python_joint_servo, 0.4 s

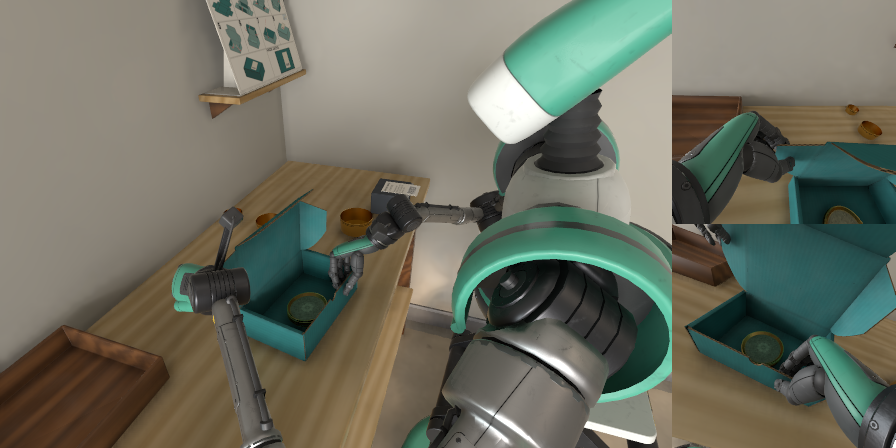R joints 23 40 -42 136 18 -77 66, 403 -45 56, 0 34 -94, 100 1 1, 0, tips 15 38 124, 18 50 124, 4 50 125, -12 49 122, -26 49 109. L joints 43 59 -34 116 58 -50 71, 561 153 173, 15 -69 -71, -98 -21 0, 6, tips 15 -34 124, 21 -53 126, 4 -58 126, -12 -62 122, -27 -56 109. Torso joints 217. Base. Camera 129 546 628, 37 -77 -52, -90 -43 -1
right.servo_j([0.399, 0.701, -0.735, 2.378, 0.314, -1.350, 1.155])
right.gripper.move(0.000)
right.move_thumb(0.015, 0.038, 0.124)
right.move_index(0.018, 0.050, 0.124)
right.move_middle(0.004, 0.050, 0.125)
right.move_ring(-0.012, 0.049, 0.122)
right.move_little(-0.026, 0.049, 0.109)
left.servo_j([0.742, 1.030, -0.589, 2.021, 1.007, -0.864, 1.243])
left.gripper.move(0.006)
left.move_thumb(0.015, -0.034, 0.124)
left.move_index(0.021, -0.053, 0.126)
left.move_middle(0.004, -0.058, 0.126)
left.move_ring(-0.012, -0.062, 0.122)
left.move_little(-0.027, -0.056, 0.109)
torso.move(0.217)
base.move(0.000, 0.000, 0.000)

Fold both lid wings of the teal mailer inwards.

right.servo_j([0.398, 0.700, -0.733, 2.378, 0.315, -1.350, 1.158])
right.move_thumb(0.018, 0.065, 0.111)
right.move_index(0.019, 0.038, 0.118)
right.move_middle(0.005, 0.043, 0.121)
right.move_ring(-0.012, 0.044, 0.119)
right.move_little(-0.026, 0.048, 0.109)
left.servo_j([0.681, 1.043, -0.566, 2.125, 0.815, -0.920, 1.471])
left.gripper.move(0.000)
left.move_thumb(0.015, -0.044, 0.121)
left.move_index(0.021, -0.047, 0.124)
left.move_middle(0.004, -0.053, 0.124)
left.move_ring(-0.012, -0.060, 0.121)
left.move_little(-0.028, -0.051, 0.109)
